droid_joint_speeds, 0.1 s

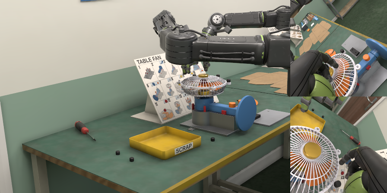R joints 98 27 -96 71 119 -57 -36, 579 -48 216, 1 3 -100, 30 95 3, 47, tips 17 6 121, 15 92 124, 7 43 72, -10 41 62, -22 40 56. L joints 94 39 -82 82 129 -79 -63, 477 104 258, -1 -10 -99, 28 96 -10, 54, tips 15 1 124, 15 -94 125, 6 -44 74, -10 -41 66, -21 -39 59. Torso joints 412. Base. Camera -454 1348 557, 67 -70 -25, -73 -68 -5

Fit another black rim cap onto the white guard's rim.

[0.03, 0.07, 0.14, 0.05, 0.59, -0.46, -0.99, 0.44, 0.000, 0.000, 0.000, -0.004, 0.021, -0.001, 0.000, 0.000, 0.000, 0.001, -0.004, 0.026, 0.001, 0.001, 0.021, -0.08, 0.79, -0.25, 0.96, -0.18, 0.49, 0.31, 0.43, 0.000, 0.000, 0.000, 0.000, 0.000, 0.000, 0.000, 0.000, 0.000, 0.000, 0.000, 0.000, 0.000, 0.000, 0.000, 0.003, 0.000, 0.000, 0.00]
